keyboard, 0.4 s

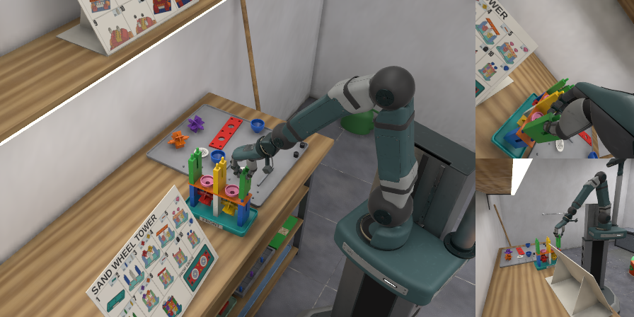R 52 1080 1157, 1 100 9, -89 -4 46, 13, tips 15 32 124, 22 60 125, 4 61 125. Base. Camera 1332, 2 66 75, 100 -3 0

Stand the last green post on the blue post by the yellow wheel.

> f2 w1 k1 e1 x12 thumb 1 0 -1 index 1 1 0
